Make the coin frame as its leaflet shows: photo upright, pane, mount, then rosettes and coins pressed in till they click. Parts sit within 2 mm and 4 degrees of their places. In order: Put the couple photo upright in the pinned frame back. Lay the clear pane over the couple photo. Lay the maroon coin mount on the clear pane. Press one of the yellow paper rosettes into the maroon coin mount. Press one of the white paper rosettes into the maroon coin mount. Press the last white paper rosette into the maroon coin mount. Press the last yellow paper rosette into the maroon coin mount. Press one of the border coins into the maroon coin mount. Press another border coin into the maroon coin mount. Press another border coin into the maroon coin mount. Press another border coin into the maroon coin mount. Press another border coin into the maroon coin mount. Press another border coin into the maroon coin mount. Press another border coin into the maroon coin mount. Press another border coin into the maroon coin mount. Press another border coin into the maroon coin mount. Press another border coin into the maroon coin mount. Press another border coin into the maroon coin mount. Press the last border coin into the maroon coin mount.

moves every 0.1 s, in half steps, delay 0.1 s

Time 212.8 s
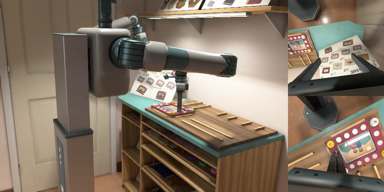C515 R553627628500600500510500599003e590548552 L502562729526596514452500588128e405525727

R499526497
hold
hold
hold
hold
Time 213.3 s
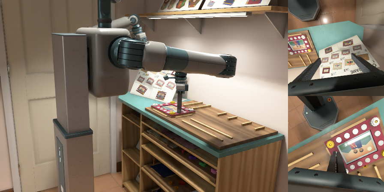C515 R553629628500600500510500599003e590549552 L502562728526595514452500588128e405525727

hold
R500500496
R500476496
R504440486
R509404474e515434476
R519396445
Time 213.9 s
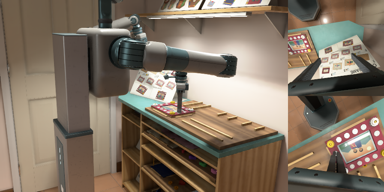C515 R553626628500600499510501599003e590548552 L503563729526596514452500588128e405525727

R531406420500500500540
R539422399500500500540
R544430393500500500540
R546436389500500500540
R544438393499500502540
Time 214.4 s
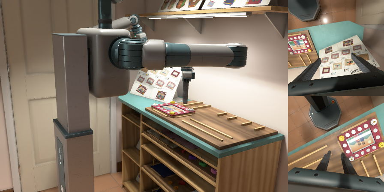C515 R559608613500600500510500599043e595535535 L502562729526595514452500588128e405525727

R540446404497500501540
R531454418497500501540
R522466440498500499530
R516476459
R509488475
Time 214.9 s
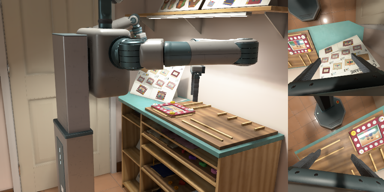C515 R567597595500600500510500599128e596530514 L502562729526595514452500588128e405525727

R504494486
hold
hold
hold
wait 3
R500500496
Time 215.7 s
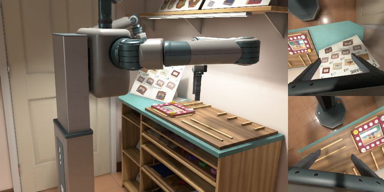C515 R569596592500600500510500599128e596529511 L502562729526596514452500588128e405525727

hold
hold
hold
hold
hold
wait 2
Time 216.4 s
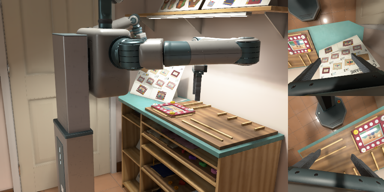C515 R569596592500600500510500599128e596529511 L502562729526595514452500588128e405525727

hold
hold
hold
